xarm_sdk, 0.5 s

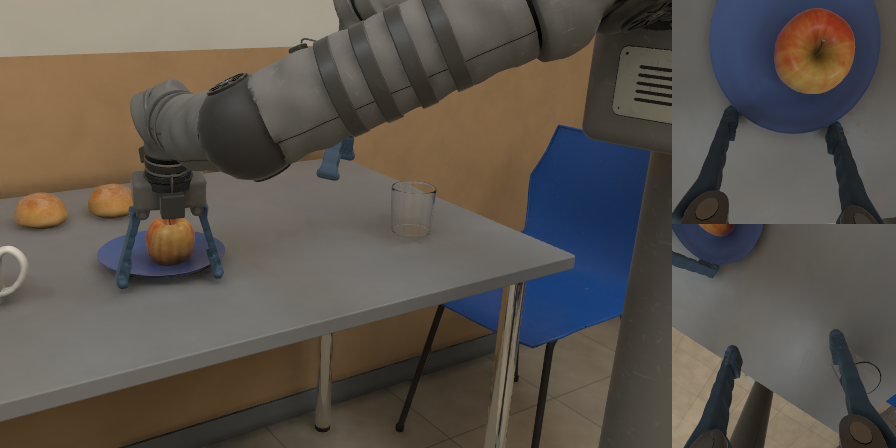R 549 50 164, 9 9 -99, 54 -84 -2, 124. L 633 316 20, 15 -8 -99, -46 -89 1, 124. Camera -260 925 479, 64 -69 -33, -73 -69 4
right.set_servo_cartesian([549.2, 50.2, 163.5, -178.6, -7.1, 32.3])
right.set_gripper_position(850)
left.set_servo_cartesian([632.7, 316.2, 19.9, 179.6, -9.8, -27.1])
left.set_gripper_position(850)

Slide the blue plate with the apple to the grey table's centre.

right.set_servo_cartesian([549.2, 50.2, 163.5, -178.5, -7.1, 32.3])
left.set_servo_cartesian([698.2, 262.5, 20.0, 179.9, -10.1, -27.3])
